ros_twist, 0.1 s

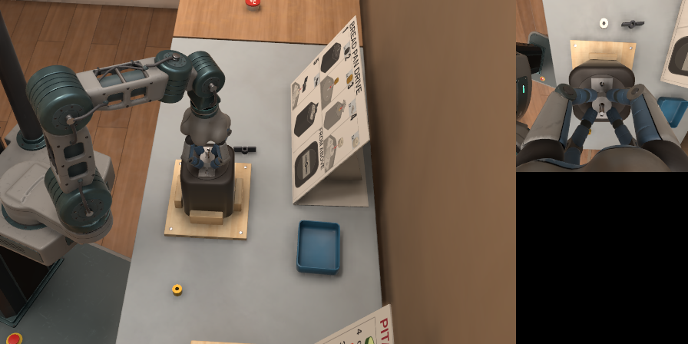R 402 226 178, 0 0 -100, 93 -36 0, 30, tips 0 -24 157, 24 0 158, 0 24 158, -25 0 158. Base. Camera 860 -593 1360, -22 56 -80, 91 41 3

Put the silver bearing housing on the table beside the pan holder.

twist: {linear: {x: 0.000, y: 0.000, z: 0.000}, angular: {x: 0.00, y: 0.00, z: 0.00}}
gripper: {position: 0.013}
thumb: {thumb_x: 0.000, thumb_y: 0.015, thumb_z: -0.010}
index: {index_x: -0.025, index_y: 0.000, index_z: -0.013}
middle: {middle_x: 0.000, middle_y: -0.020, middle_z: -0.016}
ring: {ring_x: 0.019, ring_y: 0.000, ring_z: -0.013}
cmd_vel: {linear: {x: 0.000, y: 0.000}, angular: {z: 0.00}}
